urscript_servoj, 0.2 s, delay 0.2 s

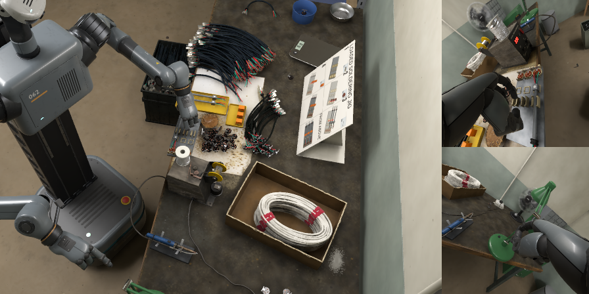R joints -6 64 -15 131 26 -49 41, 528 -266 955, 26 5 -96, 94 20 26, 0, tips 35 77 94, 30 110 120, 6 40 64, -13 37 60. L joints -42 33 10 132 51 -55 -29, 327 373 801, 2 4 -100, -89 45 0, 10, tips 17 -28 107, 26 -65 109, 6 -44 75, -13 -40 67. Torso joints 678. Base. Camera 1079 -409 2322, -32 44 -84, 76 64 4
servoj([-0.0984, 1.1128, -0.2693, 2.2923, 0.4455, -0.8474, 0.7132]) # right
rq_move(255) # right
set_thumb([0.035, 0.077, 0.094]) # right
set_index([0.030, 0.110, 0.120]) # right
set_middle([0.006, 0.040, 0.064]) # right
set_ring([-0.013, 0.037, 0.060]) # right
servoj([-0.7398, 0.5843, 0.1821, 2.3026, 0.8864, -0.9556, -0.5080]) # left
rq_move(229) # left
set_thumb([0.017, -0.028, 0.107]) # left
set_index([0.026, -0.065, 0.109]) # left
set_middle([0.006, -0.044, 0.075]) # left
set_ring([-0.013, -0.040, 0.067]) # left
set_torso([0.678])
set_base([0.000, 0.000, 0.0000])

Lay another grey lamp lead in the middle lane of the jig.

set_thumb([0.035, 0.077, 0.095]) # right
set_middle([0.006, 0.041, 0.065]) # right
servoj([-0.7401, 0.4751, 0.2452, 2.2694, 0.7290, -0.9470, -0.2937]) # left
rq_move(228) # left
set_thumb([0.017, -0.027, 0.107]) # left
set_middle([0.006, -0.043, 0.074]) # left
set_ring([-0.013, -0.040, 0.066]) # left
set_base([0.000, 0.000, -0.0001])
